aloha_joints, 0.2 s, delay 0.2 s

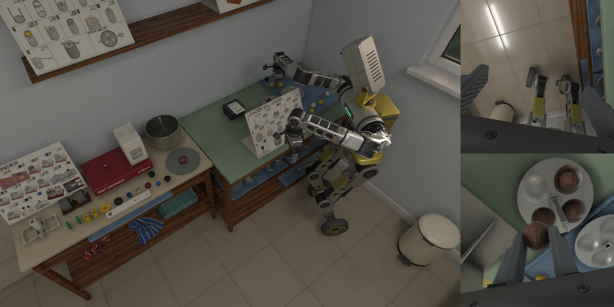R joints 113 -10 103 98 -113 -79 102, 377 -468 1013, -1 1 -100, -8 -100 -1, 27. L joints 132 34 -118 74 -57 98 -146, 490 231 1166, 0 0 -100, 0 -100 0, 110. Torso joints 402. Base. Camera 839 1038 2154, -6 -64 -76, -99 12 -3
[2.312, 0.599, -2.053, 1.297, -0.997, 1.716, -2.549, 1.00, 1.979, -0.174, 1.801, 1.702, -1.964, -1.386, 1.777, 0.25, 0.402, 0.000, 0.000, 0.000]

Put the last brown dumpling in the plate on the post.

[2.312, 0.599, -2.053, 1.298, -0.997, 1.716, -2.549, 1.00, 1.808, -0.123, 1.950, 1.633, -1.804, -1.217, 1.756, 0.23, 0.402, 0.000, 0.000, 0.000]
